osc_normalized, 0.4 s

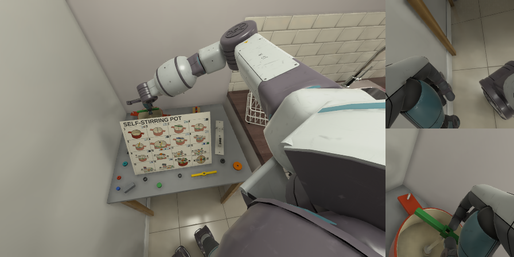R 796 -200 919, 4 0 -100, 95 -30 4, 6, tips 25 38 133, 27 73 136, 9 55 81. L 79 221 561, -45 -1 -89, -89 0 45, 30, tips 21 -33 153, 30 -83 154, 6 -83 155. Base. Head -36 51. Camera 102 -45 1534, 51 -37 -78, -59 -81 0

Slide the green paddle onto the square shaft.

[-0.014, -0.011, -0.018, 0.017, -0.005, -0.391, 1.00, 0.004, 0.003, -0.006, 0.005, -0.007, -0.002, 0.000, 0.000, -0.007, 0.000, 0.000, 0.000, 0.000, 0.000, 0.000, 0.50, 0.000, 0.000, 0.000, 0.000, 0.000, 0.000, 0.000, 0.000, 0.000, 0.000, 0.000, 0.000, 0.000, 0.000]
